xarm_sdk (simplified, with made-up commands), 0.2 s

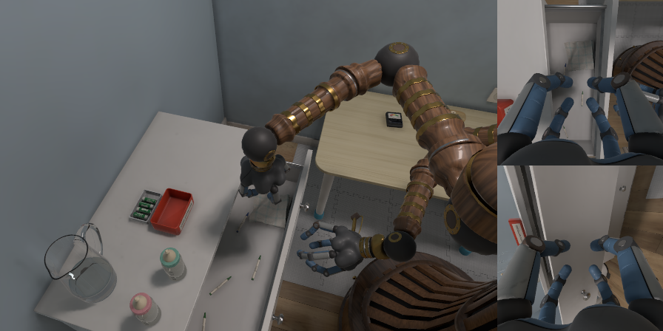R 336 385 127, 58 58 -58, -79 21 -58, 60, tips 0 -40 179, 40 0 179, 0 40 179, -40 0 179. L 515 444 298, 18 -17 -97, -1 -98 17, 46, tips 0 33 179, 33 0 179, 0 -33 179, -32 0 179. Camera -5 758 1209, 54 -27 -80, -48 -88 -2
right.set_servo_cartesian([335.9, 385.2, 127.2, -134.7, 35.0, -74.6])
right.set_gripper_position(262)
right.move_thumb(0.0, -39.7, 178.9)
right.move_index(40.0, 0.1, 178.9)
right.move_middle(0.4, 40.2, 179.0)
right.move_ring(-39.6, -0.2, 178.7)
left.set_servo_cartesian([514.6, 444.0, 298.2, 169.9, -10.1, 1.1])
left.set_gripper_position(198)
left.move_thumb(0.0, 32.6, 178.9)
left.move_index(33.1, 0.3, 179.2)
left.move_middle(0.2, -32.6, 178.7)
left.move_ring(-32.2, -0.2, 178.5)

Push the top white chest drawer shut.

right.set_servo_cartesian([325.0, 395.9, 122.1, -134.7, 35.2, -74.4])
right.set_gripper_position(265)
right.move_index(39.9, 0.2, 178.9)
right.move_middle(0.4, 40.1, 179.1)
right.move_ring(-39.5, -0.2, 179.4)
left.set_servo_cartesian([514.5, 443.9, 298.2, 169.9, -10.1, 1.1])
left.set_gripper_position(199)
left.move_thumb(0.0, 32.9, 179.2)
left.move_index(32.4, 0.3, 179.5)
left.move_middle(0.2, -32.3, 178.8)
left.move_ring(-32.3, -0.1, 178.5)
